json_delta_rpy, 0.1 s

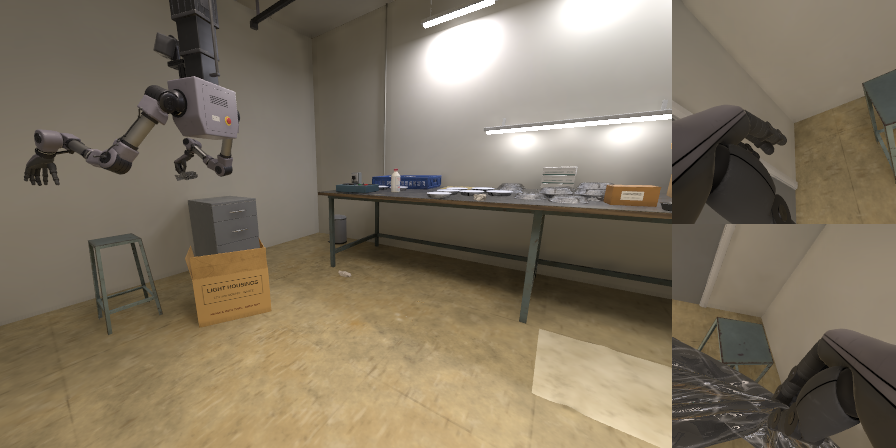R 530 -261 1015, 0 0 -100, 88 47 0, 0, tips 14 38 125, 21 51 126, 5 51 126, -11 47 121, -28 49 109. L 592 424 994, 0 0 -100, -100 0 0, 96, tips 15 12 123, 26 -105 124, 5 -106 125, -16 -106 122, -40 -102 103. Base. Camera -1114 1193 1037, 31 -93 -21, -95 -32 -2

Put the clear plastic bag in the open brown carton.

{"right": {"position": {"x": -3.9, "y": -0.1, "z": -10.7}, "rotation": {"roll": 0.0, "pitch": 0.6, "yaw": -1.6}, "grip": 0.01}}
